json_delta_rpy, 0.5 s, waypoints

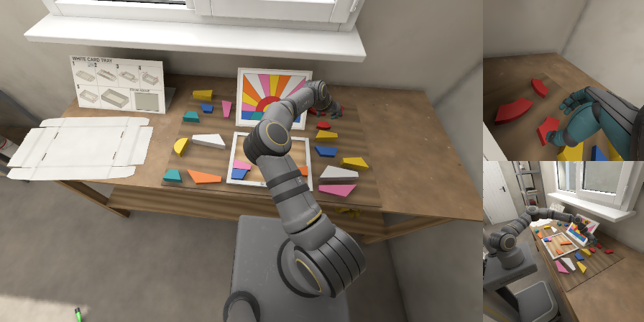R 616 -121 84, 28 -2 -96, 9 -100 5, 43, tips 13 11 104, 18 67 105, 3 67 105. Base. Camera 7 166 692, 51 5 -86, 10 -100 0

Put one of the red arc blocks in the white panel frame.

{"arm": {"position": {"x": 81.6, "y": -86.5, "z": -17.7}, "rotation": {"roll": -0.8, "pitch": -8.0, "yaw": 0.4}, "thumb": {"thumb_x": 0.1, "thumb_y": 0.2, "thumb_z": 0.0}, "index": {"index_x": -0.1, "index_y": 0.0, "index_z": 0.0}, "middle": {"middle_x": 0.0, "middle_y": 0.1, "middle_z": 0.0}}}
